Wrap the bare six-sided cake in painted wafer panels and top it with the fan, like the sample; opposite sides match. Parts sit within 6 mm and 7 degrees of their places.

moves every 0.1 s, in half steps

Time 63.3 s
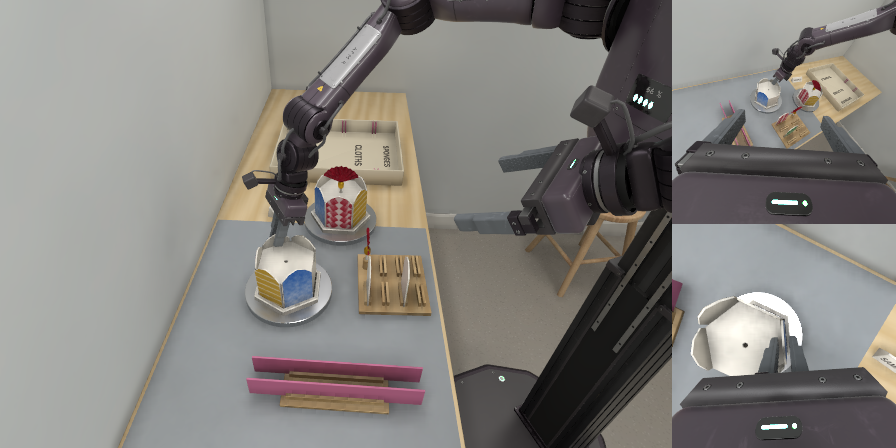C540 R469662428474596487455500589021e538546466 L548578360442554561562481576110e621577263

hold
hold
hold
R503490499
R503480499e497488498
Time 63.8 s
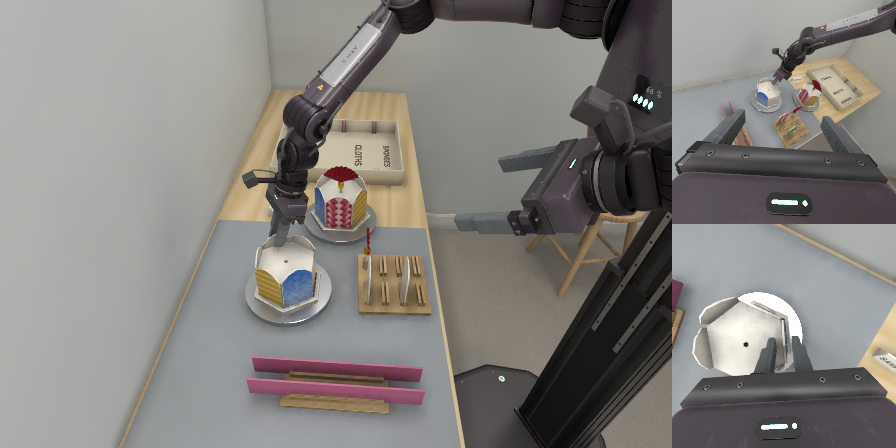C540 R469661428474596487455500590022e538546467 L548578360442554561562481576110e621577263

R507466497500496500500e502484508
R514450497500492500500e510486522
R524450491500484500500
R540464484500474500500
R551480481500468500500
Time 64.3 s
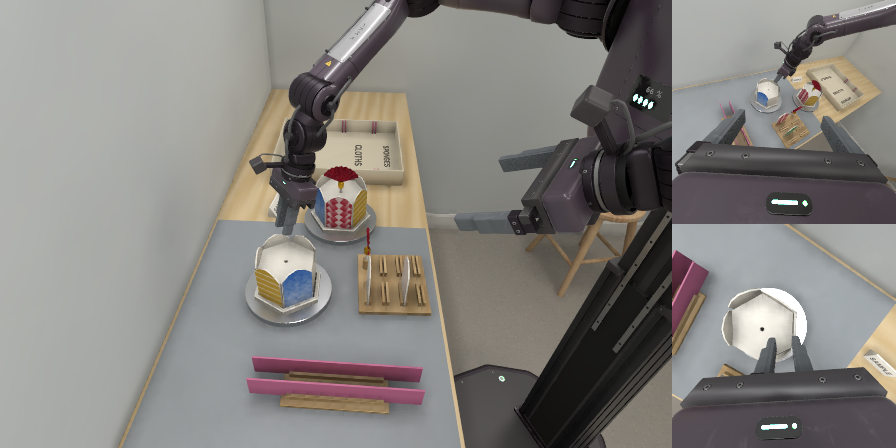C540 R476651425476595483442500581022e542541473 L548578361442554561562481576110e621577263

R556488480502466501500
R557494478500466500500
R557494478500464500500
R560496477501464498500e514506515
R559498479501466498500e510506511
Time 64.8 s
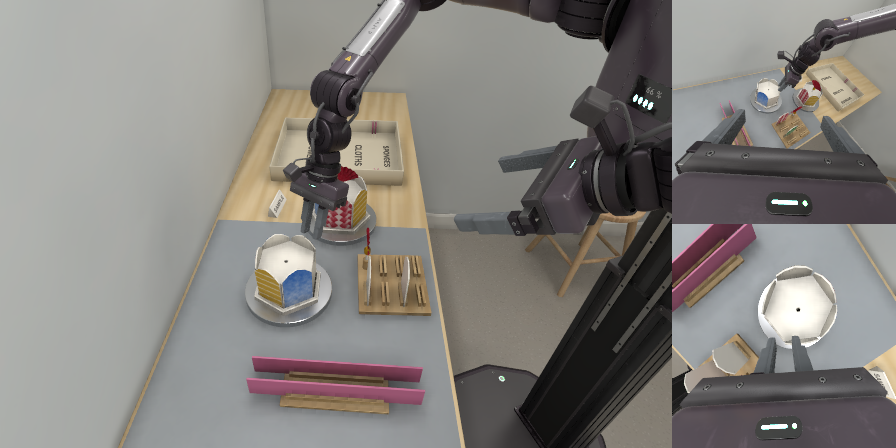C540 R492650419483596476418500557022e546539480 L548578360442554561562481576110e621577263

R559498479500466500500
R557498478500464500500
R559500479500464500500
R558500481500466500500e510508511
R558502481500466500500e508512507
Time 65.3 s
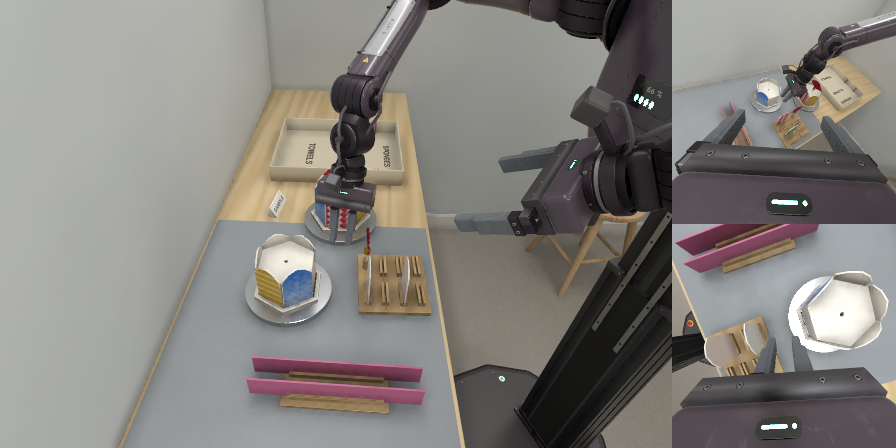C540 R507650414492596472404499526022e549540483 L548578360442554561562481576110e621577263

R559504479500466500500
R556506480498468499500
R552512482501474498500
R540512487500484500500
R526510492
